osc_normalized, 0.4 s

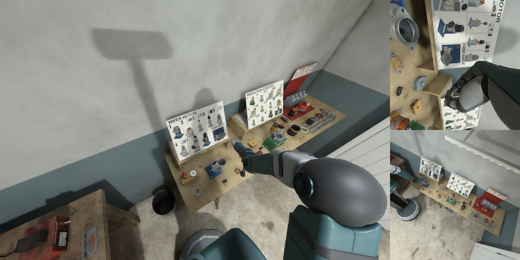R 436 473 284, 72 10 -68, -13 99 0, 6, tips 15 32 124, 15 61 126, 7 45 63. Base. Head 62 50. Camera -23 241 961, 30 57 -77, 88 -47 0

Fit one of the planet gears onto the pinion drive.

[0.214, 0.000, 0.045, 0.007, 0.006, -0.058, 1.00, 0.000, 0.000, 0.000, 0.000, 0.000, 0.000, 0.000, 0.000, 0.000, 0.000, 0.000, 0.000, 0.000, 0.000]
